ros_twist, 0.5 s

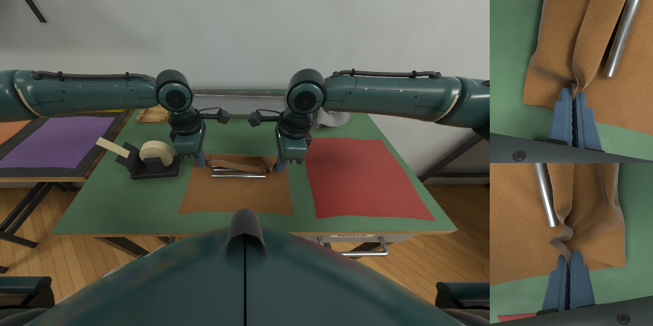R 404 -94 861, -1 7 -100, 100 0 -1, 2. L 429 123 850, 1 -6 -100, -100 0 -1, 2. Base. Head 0 50. Camera 106 0 1226, 64 0 -77, 0 -100 0

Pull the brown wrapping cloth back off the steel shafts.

right_twist: {linear: {x: 0.042, y: -0.005, z: 0.057}, angular: {x: 0.00, y: 0.00, z: 0.00}}
right_gripper: {position: 0.002}
left_twist: {linear: {x: 0.021, y: 0.009, z: 0.054}, angular: {x: 0.00, y: 0.00, z: 0.00}}
left_gripper: {position: 0.003}
cmd_vel: {linear: {x: 0.000, y: 0.000}, angular: {z: 0.000}}
head: {pan: 0.00, tilt: 0.00}
